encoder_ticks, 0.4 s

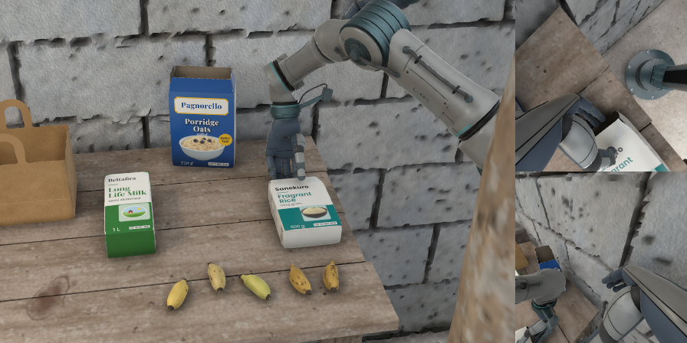R joints 146 43 58 118 79 62 -93, 510 -18 1078, 7 52 -85, 95 -29 -10, 93, tips 15 -10 122, 21 103 119, 4 105 123, -13 105 119, -28 101 98. L joints 122 7 21 78 -9 -87 14, 486 188 838, -67 55 -50, -38 31 87, 46, tips 15 -17 122, 21 -78 123, 4 -78 123, -13 -79 119, -27 -79 107. Torso joints 737. Camera -169 1142 1646, 52 -64 -56, -77 -64 2
3705,2533,2711,3395,2943,2752,995,93,15,-10,122,21,103,119,4,105,123,-13,105,119,-28,101,98,3437,2123,2290,2934,1945,1062,2206,46,15,-17,122,21,-78,123,4,-78,123,-13,-79,119,-27,-79,107,737

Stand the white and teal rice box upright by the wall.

3705,2533,2711,3396,2943,2752,995,93,15,-10,122,21,103,119,4,105,123,-13,105,119,-28,101,98,3449,2128,2288,2948,1944,1065,2206,46,15,-17,122,21,-78,123,4,-78,123,-12,-79,119,-27,-79,107,737
